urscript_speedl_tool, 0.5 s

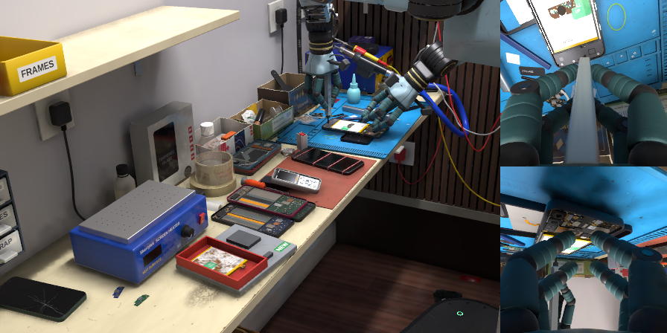R 277 601 1543, -71 70 5, -7 0 -100, 14, tips 19 -15 131, 19 15 131, -19 15 131, -19 -14 131. L 161 569 1621, 3 100 1, -76 3 -64, 7, tips 19 12 131, 19 -11 131, -19 -5 130, -19 5 130. Base. Camera 645, -2 42 91, 100 5 0

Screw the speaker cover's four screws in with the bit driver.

speedl(in_tool([0.000, 0.000, 0.000, 0.00, 0.00, 0.00]), a=5) # right
rq_move(217) # right
set_thumb([-0.002, 0.000, 0.002]) # right
set_index([0.000, -0.001, -0.002]) # right
set_middle([0.000, 0.000, 0.000]) # right
set_ring([0.000, 0.000, 0.000]) # right
speedl(in_tool([-0.005, 0.000, -0.016, -0.01, -0.01, -0.01]), a=5) # left
rq_move(255) # left
set_thumb([0.000, 0.000, 0.000]) # left
set_index([0.000, 0.000, 0.000]) # left
set_middle([0.000, 0.000, 0.000]) # left
set_ring([0.000, 0.000, 0.000]) # left
set_base([0.000, 0.000, 0.000])
